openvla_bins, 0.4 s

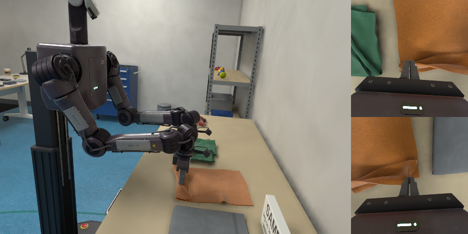R 26 265 997, -9 95 30, -14 28 -95, 4. L 67 205 1191, -3 96 29, -14 28 -95, 2. Base. Camera 1417, 6 -95 -29

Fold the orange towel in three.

150 151 132 133 118 161 0 154 152 132 132 118 155 10 128 128 128
